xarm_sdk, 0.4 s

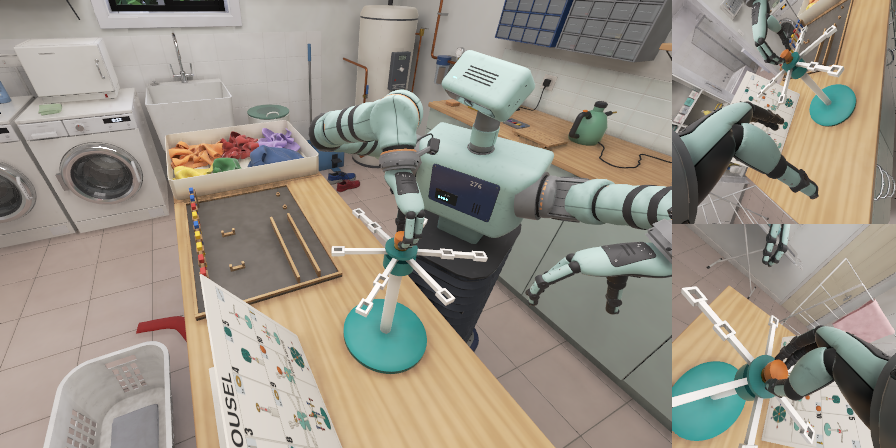R 523 42 295, 0 -1 -100, 66 75 -1, 23, tips 12 21 104, 19 57 105, 3 57 105. L 503 294 308, 1 1 -100, -47 88 0, 81, tips 13 10 103, 18 -89 104, 3 -90 105. Base. Camera 935 230 647, -61 -51 -60, -66 75 2
right.set_servo_cartesian([522.7, 42.0, 295.1, -179.4, 0.6, 138.5])
right.set_gripper_position(248)
right.move_thumb(11.9, 21.1, 104.3)
right.move_index(18.6, 57.2, 105.3)
right.move_middle(3.2, 57.1, 105.1)
left.set_servo_cartesian([502.8, 294.5, 308.3, 179.8, 0.7, -151.9])
left.set_gripper_position(850)
left.move_thumb(12.7, 10.4, 103.3)
left.move_index(17.8, -89.1, 104.2)
left.move_middle(3.4, -89.6, 105.2)
base.move(0.0, 0.0, 0.0)

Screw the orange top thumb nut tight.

right.set_servo_cartesian([523.9, 44.0, 295.4, -179.9, 0.5, 87.4])
right.set_gripper_position(94)
right.move_thumb(14.0, 33.8, 101.4)
right.move_index(17.4, 48.3, 103.3)
right.move_middle(3.3, 53.3, 104.1)
left.set_servo_cartesian([502.7, 294.8, 308.2, 179.8, 0.8, -151.9])
left.move_thumb(12.7, 10.3, 103.3)
base.move(0.0, -0.1, 0.0)
